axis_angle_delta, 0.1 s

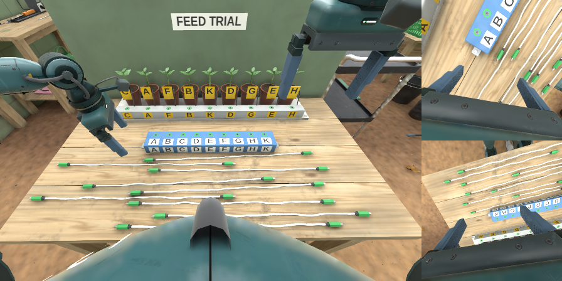R 372 -187 318, 0 0 -100, 0 100 0, 110. L 456 258 113, 5 -19 -98, -95 -32 1, 110. Base. Head 0 48. Camera 108 0 482, 67 0 -74, 0 -100 0

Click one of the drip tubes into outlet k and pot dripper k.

right position: 0.0 0.0 0.0
left position: -0.7 6.5 -0.8; rotation: 0.92 0.03 -0.39 17.9
base: 0.0 0.0 0.0
head: 0.1 -0.1
